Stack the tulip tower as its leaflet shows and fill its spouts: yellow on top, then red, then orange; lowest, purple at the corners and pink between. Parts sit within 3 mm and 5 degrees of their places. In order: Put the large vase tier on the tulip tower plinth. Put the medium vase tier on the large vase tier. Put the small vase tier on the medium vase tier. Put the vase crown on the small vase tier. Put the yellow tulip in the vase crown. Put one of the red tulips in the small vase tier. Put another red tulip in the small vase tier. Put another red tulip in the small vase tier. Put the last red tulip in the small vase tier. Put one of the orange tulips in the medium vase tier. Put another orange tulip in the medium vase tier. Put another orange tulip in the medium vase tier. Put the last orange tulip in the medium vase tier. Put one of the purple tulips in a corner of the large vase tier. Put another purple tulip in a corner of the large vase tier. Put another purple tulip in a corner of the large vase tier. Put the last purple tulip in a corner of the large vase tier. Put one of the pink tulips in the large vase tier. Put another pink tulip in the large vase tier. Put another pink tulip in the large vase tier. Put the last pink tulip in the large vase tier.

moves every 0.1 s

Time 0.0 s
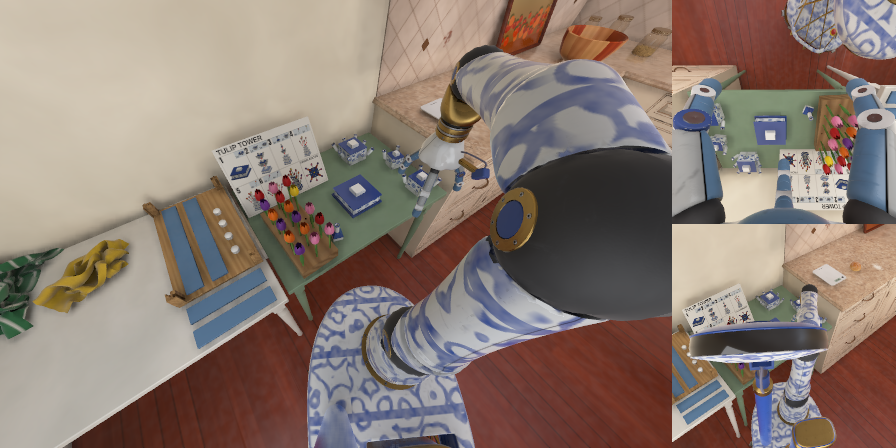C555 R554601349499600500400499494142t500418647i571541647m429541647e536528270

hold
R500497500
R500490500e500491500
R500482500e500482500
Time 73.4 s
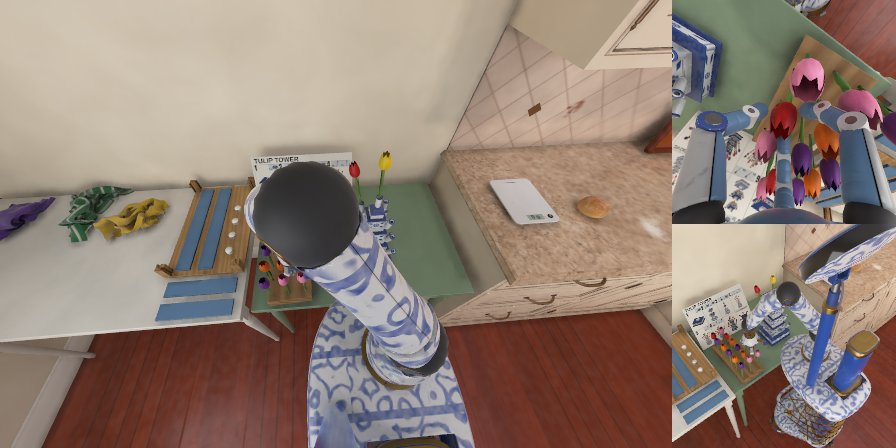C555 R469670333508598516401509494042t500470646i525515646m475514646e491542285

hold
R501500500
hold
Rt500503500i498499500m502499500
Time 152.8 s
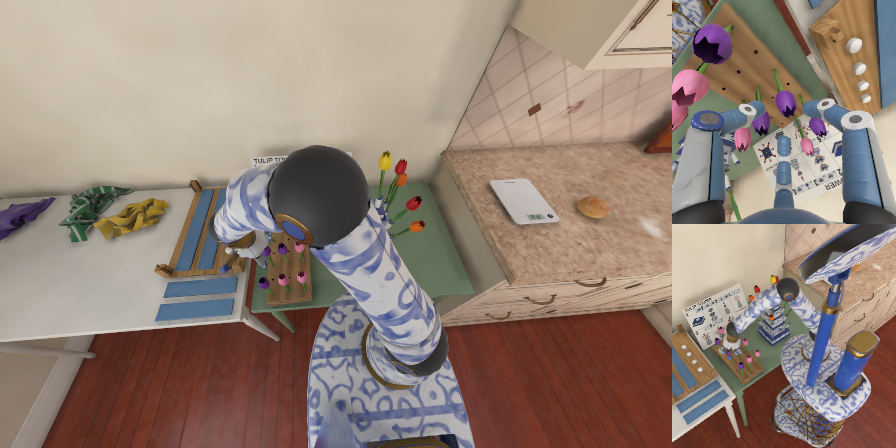C555 R439657338495595530459470586050t500467646i529516646m471517646e494541290

R500509506t500501500
R500519511t500503499i496498499m504498499
R499524512t500502500i499500500m501499500
R499524510i499500500
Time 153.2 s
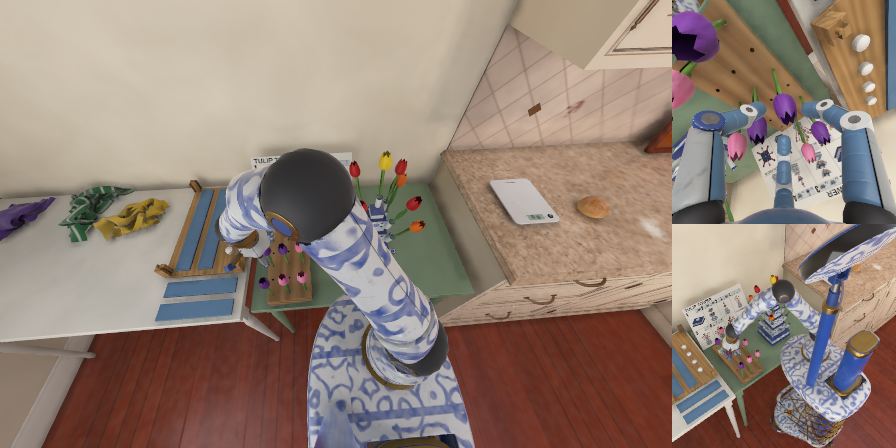C555 R439663341495595530459471586046t500469646i527515646m473516646e490545293

R499521508t500504499i496498499m504497499
R499517506t500499500i501500500m500500501
R500510503t500503500i497498500m504498500
Rt500499501i500500501m499501501
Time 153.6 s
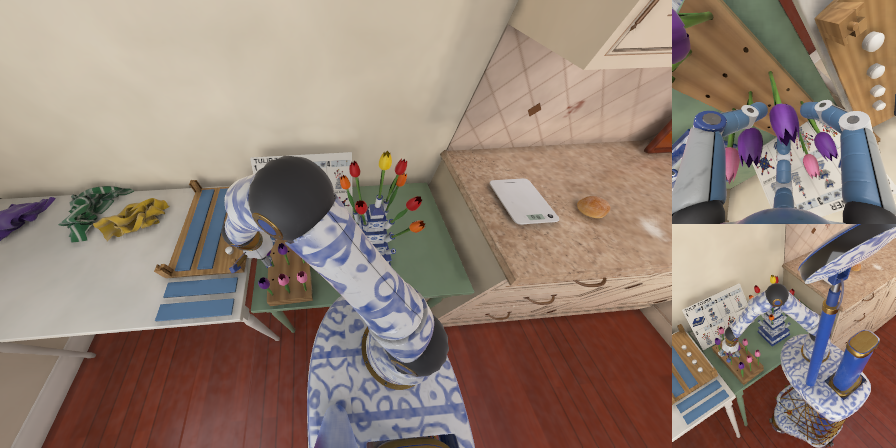C555 R438671344495595530459470586043t500470646i526515645m474515646e486549296

Rt500502500i498499500m503499499
Rt500499501i501501501m499501501
Rt500502501i499500501m501499501
R500499500t500507501i494497501m506496501
R500498500t500513500i490494500m511494500
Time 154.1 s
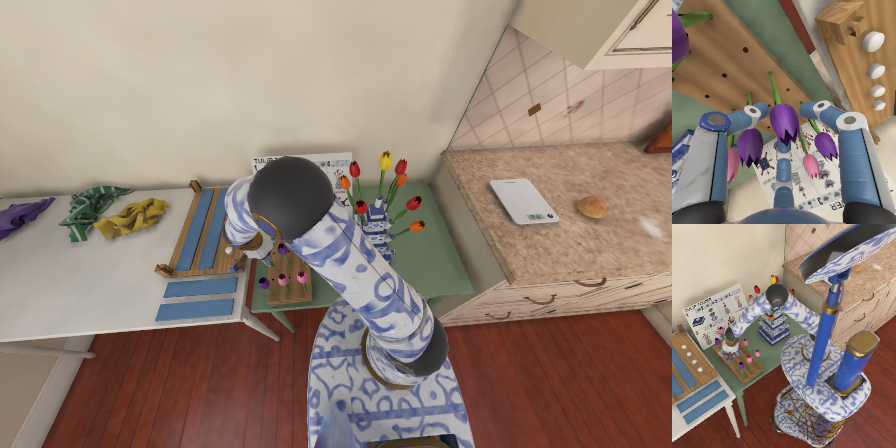C555 R438671344495595531459470586038t500473647i524514647m477513647e486549296

Rt500513500i489493500m511494500
R500498500t500503499i498498499m502499499
Rt500505496i494496496m506496496
R500498500t500509494i489494493m511493493
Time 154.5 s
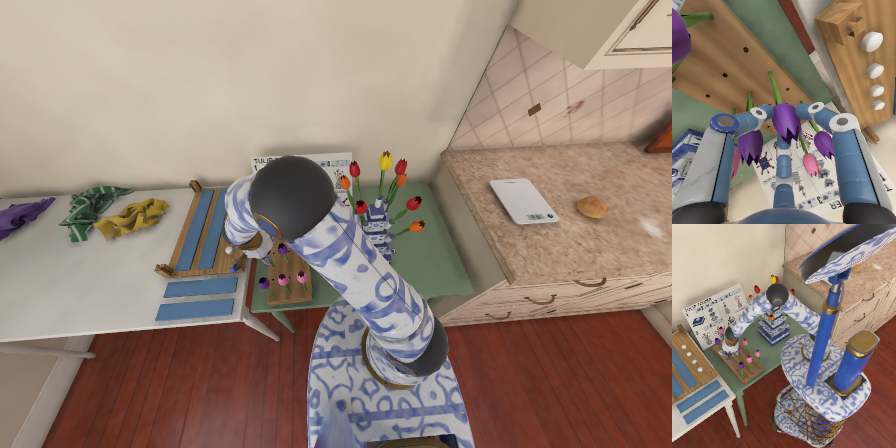C555 R438670344495595530459470586030t500478648i521512648m480511648e486548296

R500491500t500511495i487493494m512493494
R500482500
R500473500
R501469500
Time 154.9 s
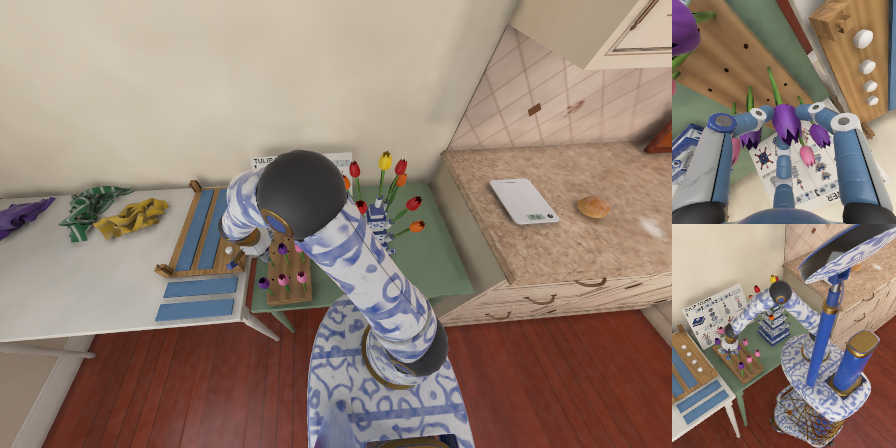C555 R438663344495595531459470586028t500479647i520512647m481511647e490545294

R501473500
R500481500
R500491500
R500497500
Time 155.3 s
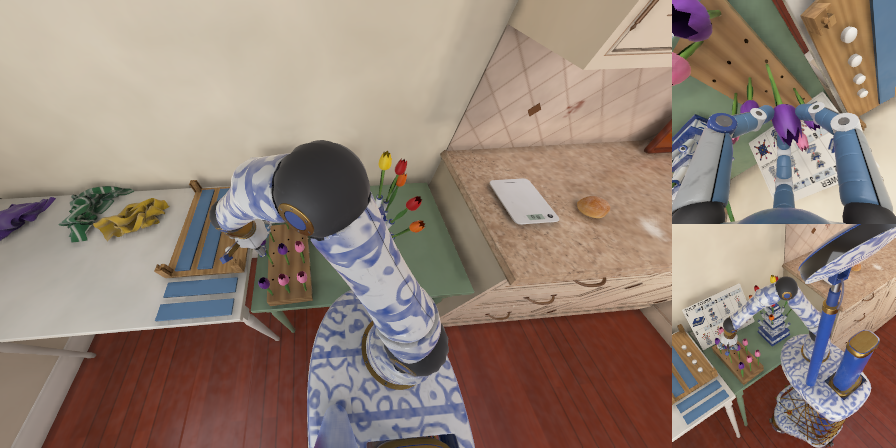C555 R438655344495595530459470586028t500479647i520512647m481511647e495542293

hold
hold
R504487506
R509474513500501499500
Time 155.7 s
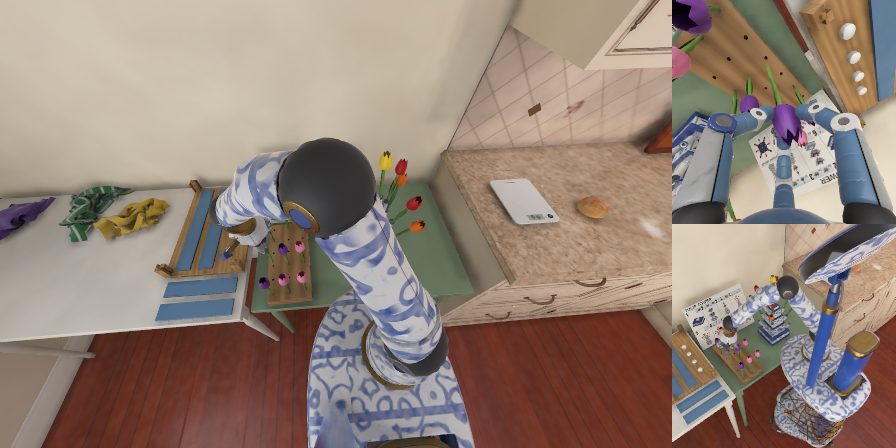C555 R440651345495595530459470586028t500479647i520512647m481511647e496541292

R517469523499502497500
R523470532498504496500
R527474539497505494500
R529478541496506493500
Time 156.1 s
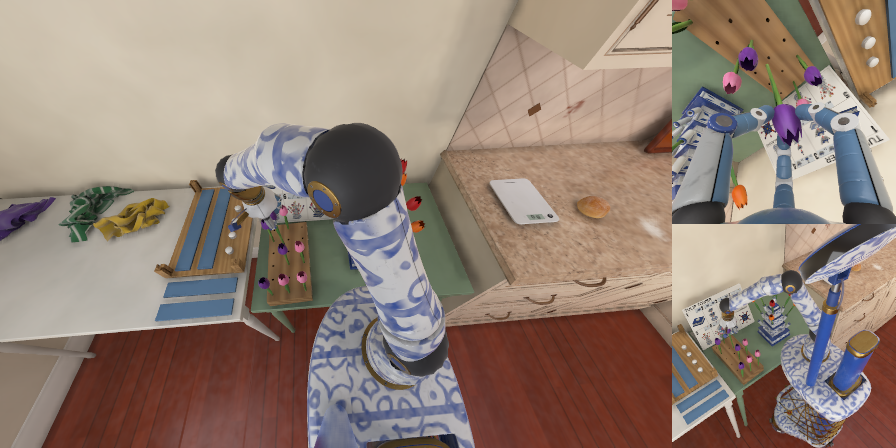C555 R450639359503596527462476590028t500479647i520512647m481511647e503539295

R530484543496508491500
R531489544495510489500t500509496i487494494
R532493544494511488500
R534495543494511487500
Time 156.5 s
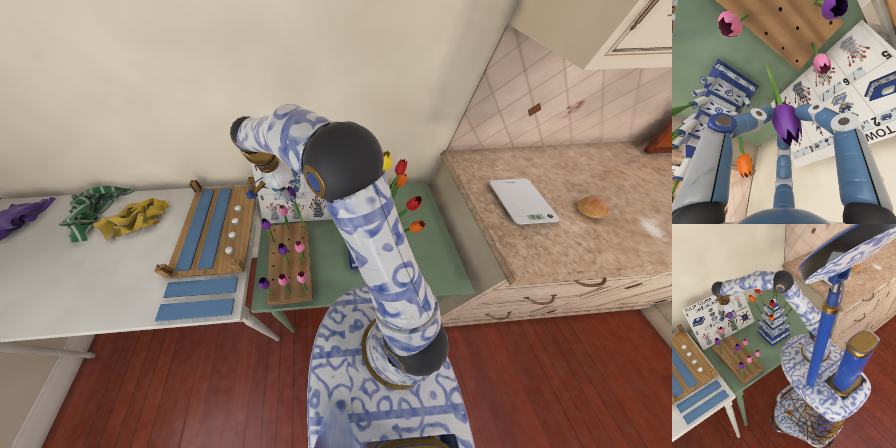C555 R464634378521596516473490596028t500479647i520512647m481511647e501545306

R535496542495511488500
R536496541496510489500
R538497539496508490500
R540499537496507491500
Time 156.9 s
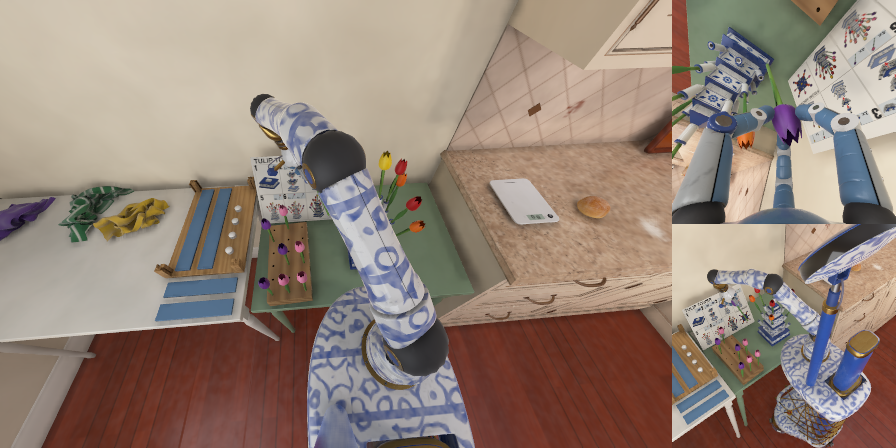C555 R481632394537593505486501599028t500479647i520512647m481511647e498557320

R539506529497506493500
R535514519498505494500
R524516507499503496500
R512514500
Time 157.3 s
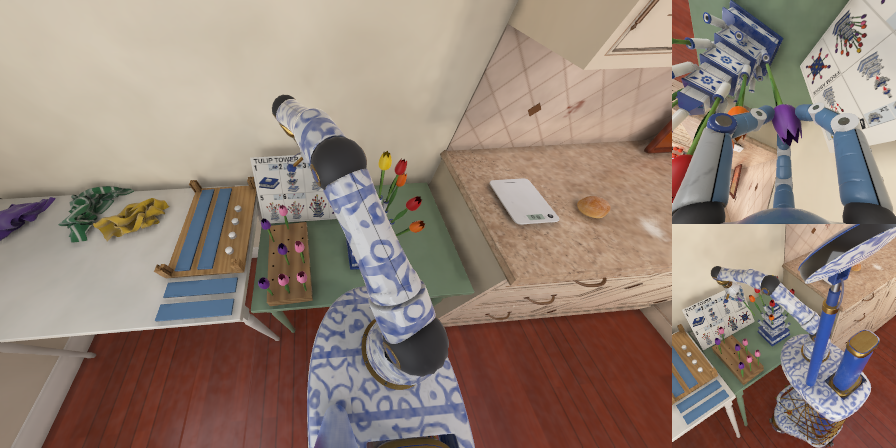C555 R493638400544590499492505600028t500479647i520512647m481511647e500565329

R506511497501500499500
R504509496
R503508497
R503506497
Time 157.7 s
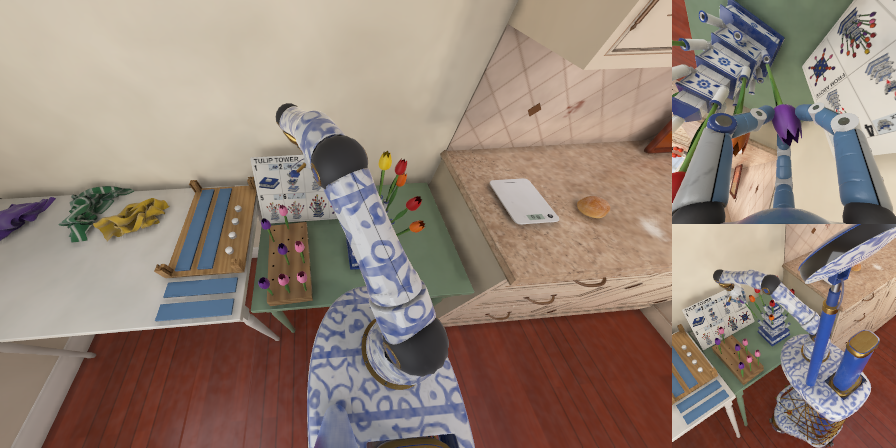C555 R495642399545590500492504600028t500479647i520512647m481511647e500564328

R502503498
hold
R500500500
Ri487495495m512494494
R500500500
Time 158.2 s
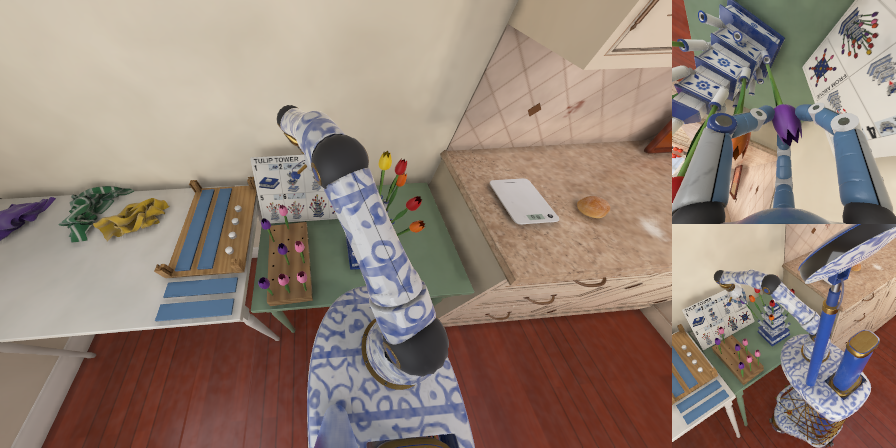C555 R496642399544590500492504600028t500479646i520512647m481511647e501564328

R499504498
R498508496499500500500
R500509497
R504508498
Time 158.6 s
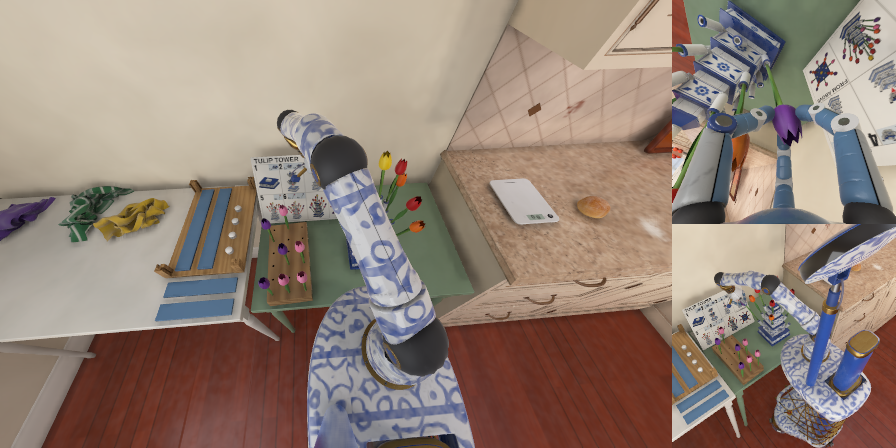C555 R495645398544590499492505600028t500479646i520512647m481511647e500564328

R506507499
R506507499
R504511498500500499500
R503515497499500498500
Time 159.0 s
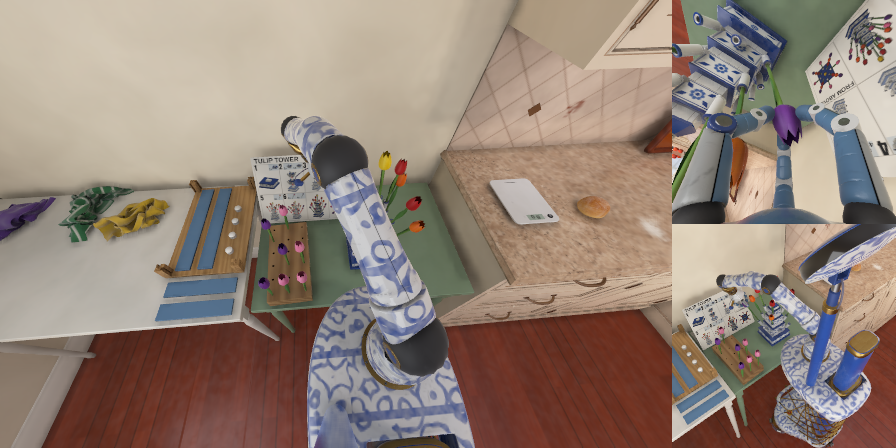C555 R498650397545589499492505600028t500479646i520512647m481511647e500564328

R503518496498500498500
R504520496497500498500
R504517496498500498500
R503512497
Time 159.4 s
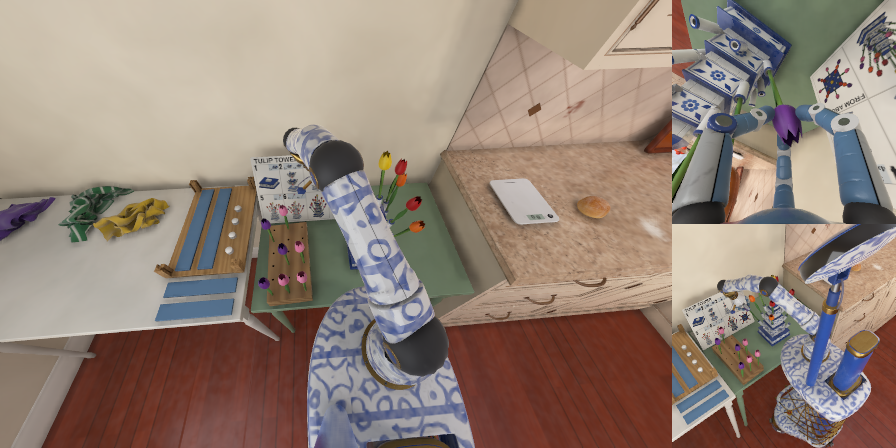C555 R499657395548588496493509599028t500480646i520513647m481511647e499568330

R502505498
Rt500507497m513494494
hold
R501502499
Rt500505498i491495496m510495496
Rt500502500i497498499m504498499
R501501500t500499500i501500500m499500500
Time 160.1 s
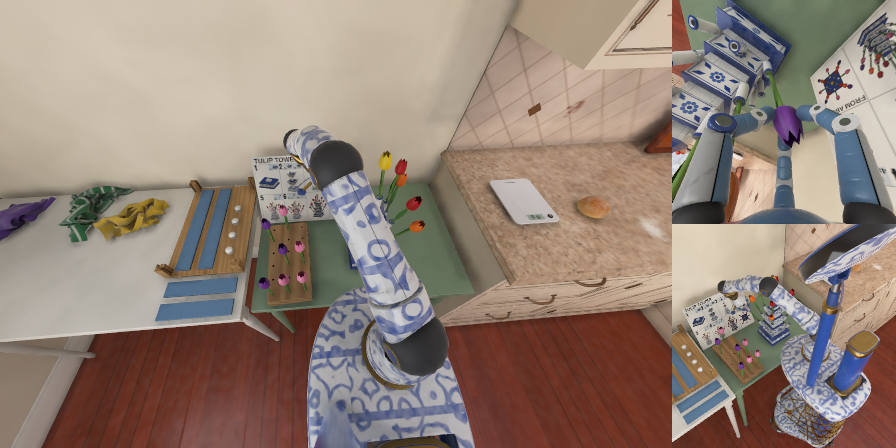C555 R499658395548588496492508599029t500480646i520514647m480512647e499568330

Rt500498500i501500500m499500500
R501500500t500498500i501501500m499501500
R500499500t500497500i502501500m498501500
R499497500t500494500i505503500m495503500
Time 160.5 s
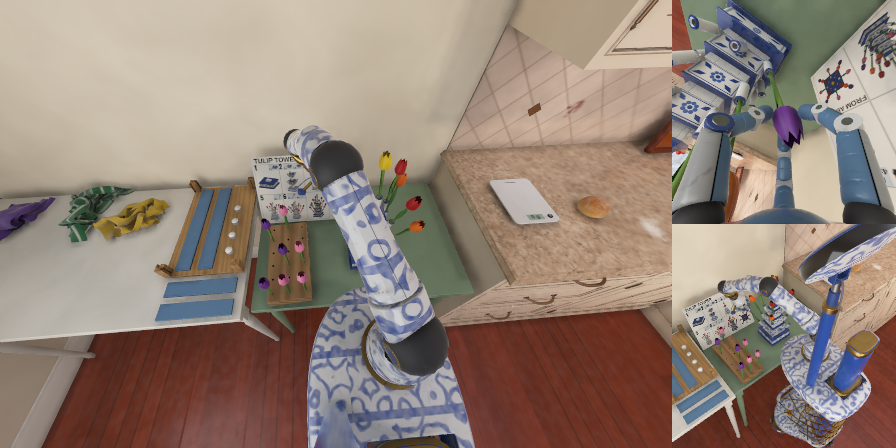C555 R499658395548588496492509599035t500477646i523515647m478513647e499568330

R495490501t500490500i508504500m492504500
R490482502i506502500m494503500
R488479502499500500500
R486481500498499501500
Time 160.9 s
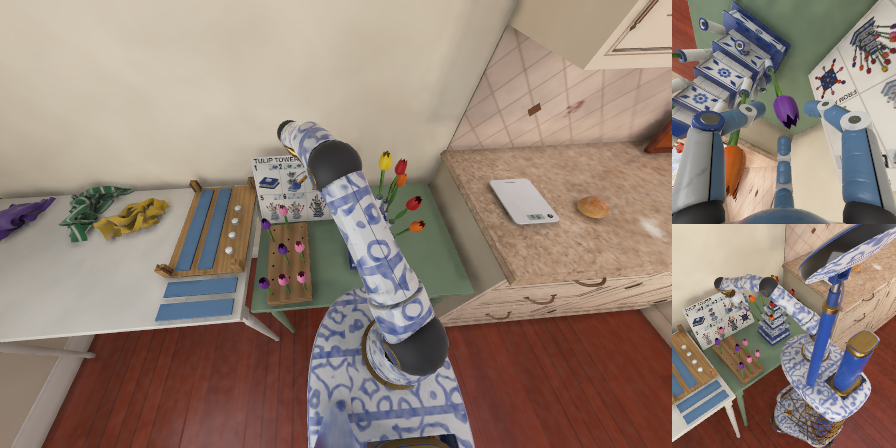C555 R495650396548588495492510599050t500468646i529517647m471517647e498568329

R478485493496495505500t500499501
R470487486494492508500
R465489480492490510500t500499500
R463492476491490512500
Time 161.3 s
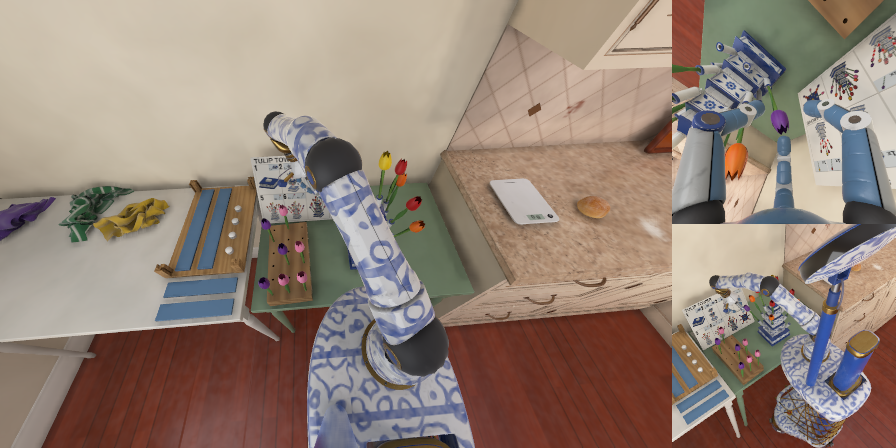C555 R481645389537593492478517596051t500467647i529517647m471517647e498565327

R463497469490490512500
R464500464490489512500
R466504460490489511500
R468507458491490511500
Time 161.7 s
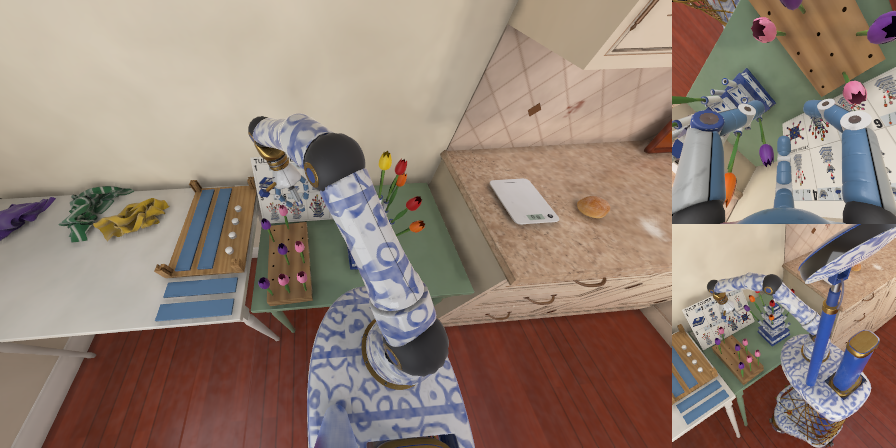C555 R465646373523596484460524588051t500466646i529517647m471517647e498560323

R471510457490490512500
R475511458490489513500
R480513462491490512500
R485515467491491510500
